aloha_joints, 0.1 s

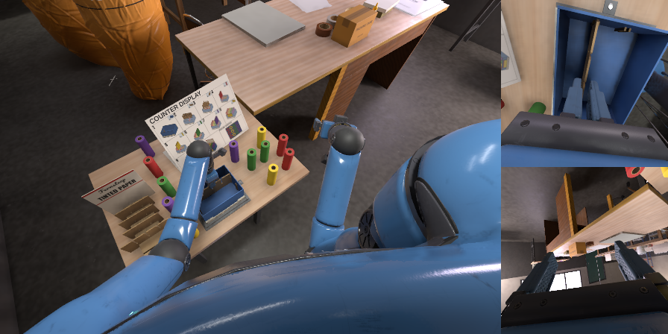R joints 31 -3 133 0 -78 0, 475 -458 1190, 68 -42 -60, 52 85 0, 94. L joints -26 21 77 0 -98 133, 517 -1 970, 1 0 -100, -96 -29 -1, 14. Torso joints 845. Base. Camera 93 -23 1755, 48 -17 -86, -34 -94 0
[-0.461, 0.374, 1.339, -0.004, -1.708, 2.329, 0.14, 0.548, -0.048, 2.330, -0.005, -1.353, 0.000, 1.00, 0.845, 0.000, 0.000, 0.000]

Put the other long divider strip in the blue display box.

[-0.439, 0.363, 1.413, -0.002, -1.780, 2.307, 0.20, 0.547, -0.049, 2.330, -0.006, -1.353, 0.001, 1.00, 0.845, 0.000, 0.000, 0.000]
